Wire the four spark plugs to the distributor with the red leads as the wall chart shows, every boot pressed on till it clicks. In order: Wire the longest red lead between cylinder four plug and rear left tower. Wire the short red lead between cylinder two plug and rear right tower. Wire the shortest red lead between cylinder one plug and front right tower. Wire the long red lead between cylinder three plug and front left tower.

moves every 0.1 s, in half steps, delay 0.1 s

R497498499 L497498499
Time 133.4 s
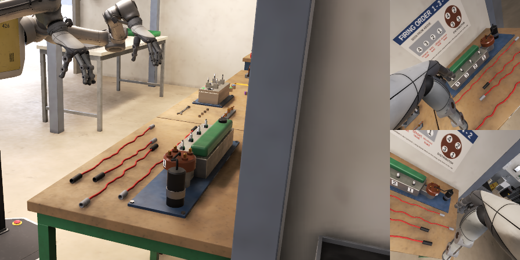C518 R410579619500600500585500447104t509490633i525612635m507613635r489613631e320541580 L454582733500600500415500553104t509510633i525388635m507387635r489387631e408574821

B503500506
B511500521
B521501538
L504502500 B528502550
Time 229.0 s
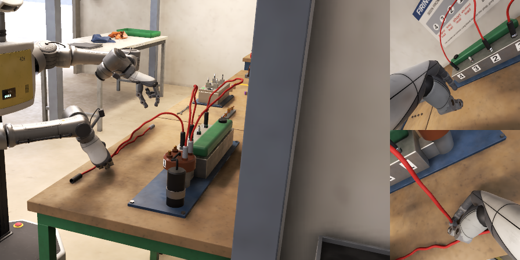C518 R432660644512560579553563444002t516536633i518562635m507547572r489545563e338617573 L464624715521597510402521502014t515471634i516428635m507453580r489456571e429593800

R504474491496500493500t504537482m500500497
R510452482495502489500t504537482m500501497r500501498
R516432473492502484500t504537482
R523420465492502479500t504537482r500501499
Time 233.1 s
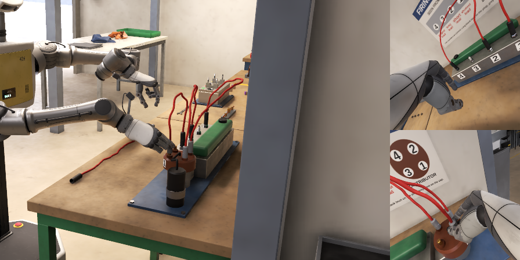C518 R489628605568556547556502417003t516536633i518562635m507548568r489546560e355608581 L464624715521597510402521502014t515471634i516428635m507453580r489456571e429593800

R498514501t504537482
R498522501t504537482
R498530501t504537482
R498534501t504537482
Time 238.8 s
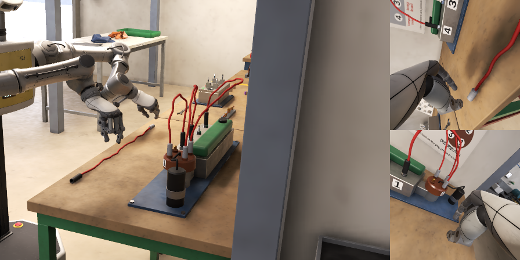C518 R438630612508599486585486448018t515526634i517575635m507546580r489544571e348580573 L462652764521576561405500532014t515471634i516428635m507453580r489456571e413592827

R452538511473490521500t500501500
R449540508473490521500
R445544506473490521500t501509498i501492498m500501499r500500499
R442546505472490522500t500501500i499500500m500501500r500499500
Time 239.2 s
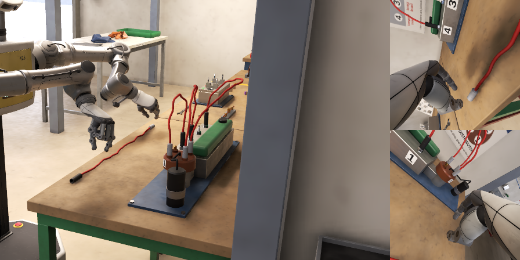C518 R427638613494594467590490458017t515527634i517574635m507546580r489544571e351580575 L462652764521576561405500532014t515471634i516428635m507453580r489456571e413592827

R443546507472490522500t499500500i500501500
R446546508473490521500t500509498i501491498m500500499r500500499
R451542504477492519500t500499501i500501501m500500501r500501500e526494519
R462530503482494513500t500501500i499500500m500500501e523484519
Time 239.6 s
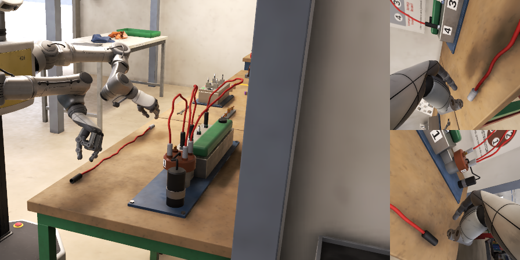C518 R415649614484583447594497466007t516534633i518567634m507547579r489543570e356581578 L462652764521576561405500532014t515471634i516428635m507453580r489456571e413592827

R475516501489498509500t499495501i499504501m500500501r500500501e519486516
R487506501496500505500
R496500500
hold
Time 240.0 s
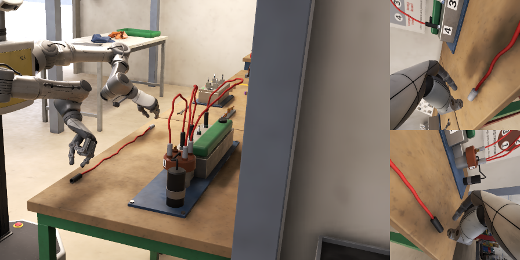C518 R411652614480578441595500468013t515530634i517572635m507547580r489544571e358579580 L462652764521576561405500532014t515471634i516428635m507453580r489456571e413592827

R499500498500500500500
hold
R497498499
hold
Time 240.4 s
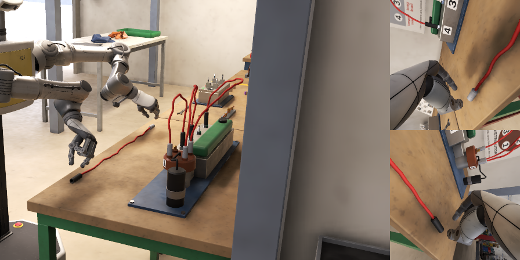C518 R411652614480578441595500468013t515530634i517572635m507547580r489544571e358579580 L462652764521576561405500532014t515471634i516428635m507453580r489456571e413592827

L496496498
R497500499
hold
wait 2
R497508499e505498504 L497508499
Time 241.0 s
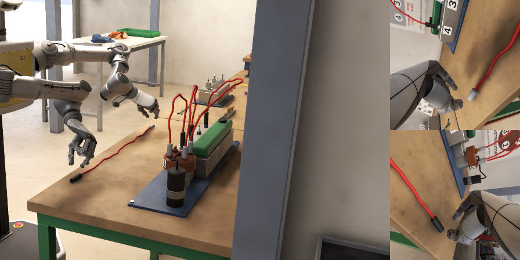C518 R411652614480578441595500468013t515530634i517572635m507547580r489544571e358579580 L462652764521576561405500532014t515471634i516428635m507453580r489456571e413592827

R497520499e510496508 L497520499
R496532498e510504508 L500532500
R498538497e509514506 L500538500501500502500
R497536499 L497536499
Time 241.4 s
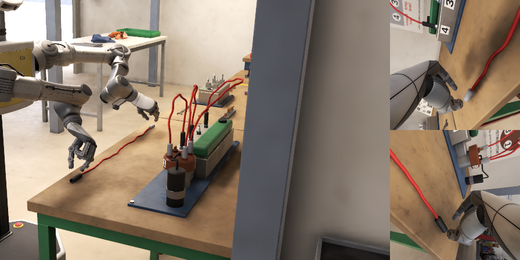C518 R411658614480578441595500468013t515530634i517572635m507547580r489544571e360580582 L462657764521576561405500532014t515471634i516428635m507453580r489456571e413596826

R498528501t500501500 L497528499t501497500i500501500
R497522499t501504500i500496500 L496522500t501494500i500504500
R497516499 L497516499
R497508499i500496500 L497508499t501495500i500504500
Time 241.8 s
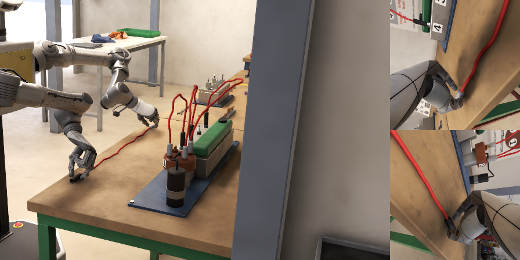C518 R411664614480578441595500468010t516532634i517570635m507547580r489544571e361583582 L462664764520576561405499532008t516467634i516431635m507453580r489456571e413599826

Rt500503500i500496500 Lt501495500i501504500
Ri500496500 Lt501495500i501504500
Rt500503500i500495500 Lt501493498i501506498
Rt500499500i500498499 Lt502479492i503521492m500500498r500500498
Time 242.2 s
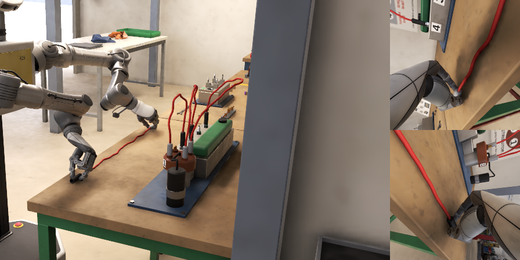C518 R411664614480578441595500468006t516535634i516567636m507547580r489544571e361583582 L462664764520576561405500532005t516464635i517432636m507453580r489456571e413599826

Rt501514496i503484495m500500498r500500498 Lt504465483i506533484m500500496r500500497
Rt503529488i505471487m500500496r500500497 Lt505460480i507535482r500500497
Rt505538481i508464480r500500497 L499498498t505461480i507535481m500500497r500500497
R498488504506500499500t504536482m500500497r500500497 L498490497497500499500t505462480i507536481m500500497r500500497
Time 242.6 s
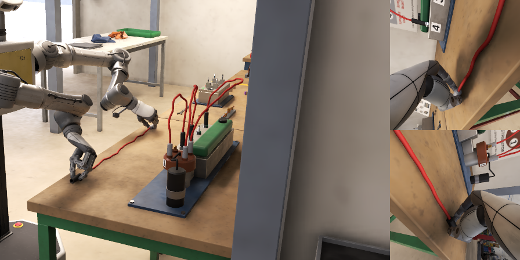C518 R411664613480578441595500468003t516537633i518564635m507547577r489544569e361583582 L461664764520576562405499532002t517462634i517435635m507453576r489456568e413600826

R500472507511500495500t504536483i506463480m500500497r500500497 L499480494493500500500t505462481m500500497r500500497
R502444511519502493500t503530487i506470485m500500497r500500497 L495460491485500502500t503469486i505530486m500500497r500499497
R504424518526502489500t502522492i504477491m500500497r500500497 L493442488478500506500t502477491i504523491m500500497r500499497
R510416524531502485500t502518494i503481493m500500497r500501497 L493428485474498507500t501483494i502517494m500500497r500499497e487444520
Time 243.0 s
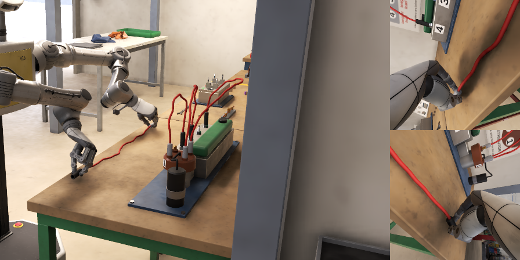C518 R412656616483585450595499467003t516537634i517564635m507547574r489544565e356577578 L461659763519581555405501532002t517462634i518435635m507453572r489456564e411594829

R520418528534502483500t502523492i504477491m500500497r500501497 L496426486471498506500t502483494m500500497r500499497
R529428531534504483500t503527489i505473488m500500497r500501497 L504428491471498506500t503478492i502521492m500499497
R538436538534506483500t504531486i506470485m500500497r500501498 L510432494469498507500t503474489i504524490r500499499
R549446545534508483500t504534484i507467483m500501497r500501499 L518434498469498507500t503475490i504523491m500499498r500498499
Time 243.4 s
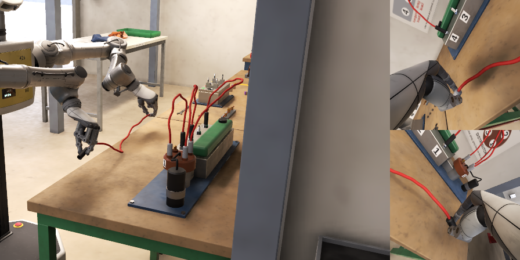C518 R417640624494596472593496465003t516537634i517564635m507548570r489545561e350571575 L461644759514592537405502530003t516462634i517435635m507452568r489455560e405582835

R556454548532508483500t504537482i507464480r500502499 L524440504469498507500t503474489i505524490
R562460551531508481500t505537482 L529444508469498507500t503470487i505528488
R564464554532508480500t505537482 L533448512469498507500t504467485i501532484
R564466554532508480500t504537482 L537450515469496507500t505465482i498535481
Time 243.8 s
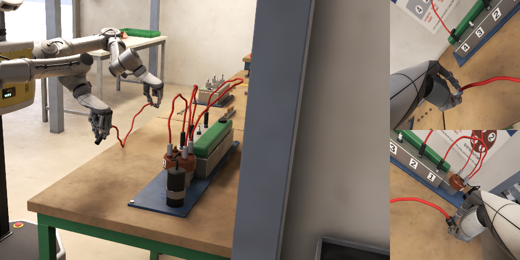C518 R431630635505600496590493458003t516537634i517564635m507549568r489547560e355572578 L467632759508598515404503528002t517461634i523435635m507451567r489453560e398573840

R564468554532510480500t504537482 L541452517469496507500t506463481i504537480m500500501
R563468553532510480500t504537481 L541452517471498506500t505465483i505534483
R563468553532510480500t505537481 L543452516470498505500t506464482i506535482
R563468553531508478500t504537482 L541452517468498506500t506463481i507536481r500501500
